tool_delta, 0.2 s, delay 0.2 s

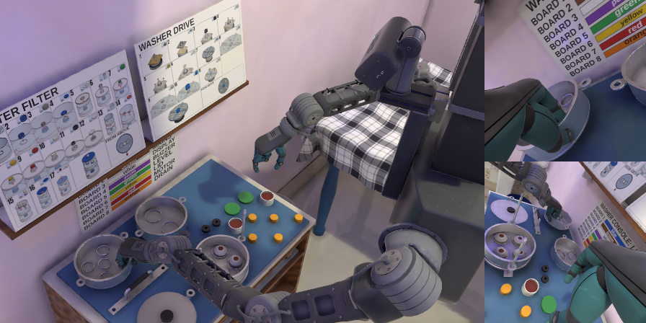R 151 1144 1196, 0 100 0, -97 0 -26, 30, tips 15 16 124, 15 77 125, 6 43 74, -10 40 66. L -234 1328 966, -23 97 10, 88 25 -39, 0, tips 17 -43 123, 19 -56 125, 5 -51 124, -12 -49 121. Base. Camera 1390, 5 68 73, 100 -7 0

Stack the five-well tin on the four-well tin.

R500500500t500499500i500500500m500500500r500500500 L564529441500500502500t502466481i500524488m500510495r501504498 B500500500
